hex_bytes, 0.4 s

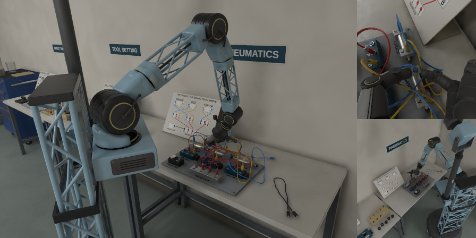R 172 709 1391, -25 81 53, 90 0 43, 19, tips 0 -22 158, 30 122 159, 0 20 160, -30 122 159. Camera 795, -2 37 93, 100 6 0

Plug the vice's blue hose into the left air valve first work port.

9156F8529800800800DFF80081380380080F7F0800800800800800800
